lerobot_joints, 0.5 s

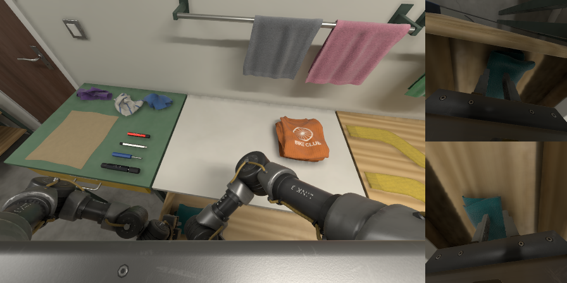R joints 50 -17 -131 101 -83 -55 143, 201 -5 774, 25 2 -97, -96 16 -25, 29. L joints 38 35 -114 119 -18 -68 28, 230 149 773, 23 -16 -96, 95 -16 25, 29. Torso joints 870. Base. Head 0 54. Camera 123 0 1556, 58 0 -81, 0 -100 0
{"right_j1.pos": 49.7, "right_j2.pos": -16.5, "right_j3.pos": -131.5, "right_j4.pos": 100.7, "right_j5.pos": -83.3, "right_j6.pos": -54.7, "right_j7.pos": 143.0, "right_grip.pos": 26, "left_j1.pos": 38.4, "left_j2.pos": 35.3, "left_j3.pos": -114.0, "left_j4.pos": 119.0, "left_j5.pos": -18.0, "left_j6.pos": -67.8, "left_j7.pos": 28.5, "left_grip.pos": 26, "t1.pos": 870.0, "forward.pos": 0.0, "left.pos": 0.0, "turn_left.pos": 0.0, "pan.pos": 0.0, "tilt.pos": 54.4}

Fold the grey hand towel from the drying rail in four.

{"right_j1.pos": 62.4, "right_j2.pos": -16.0, "right_j3.pos": -127.8, "right_j4.pos": 112.8, "right_j5.pos": -79.2, "right_j6.pos": -42.4, "right_j7.pos": 145.4, "right_grip.pos": 30, "left_j1.pos": 48.9, "left_j2.pos": 27.3, "left_j3.pos": -105.9, "left_j4.pos": 126.6, "left_j5.pos": -72.9, "left_j6.pos": -57.5, "left_j7.pos": 82.4, "left_grip.pos": 30, "t1.pos": 871.0, "forward.pos": 0.1, "left.pos": 0.0, "turn_left.pos": 0.0, "pan.pos": 0.0, "tilt.pos": 54.4}
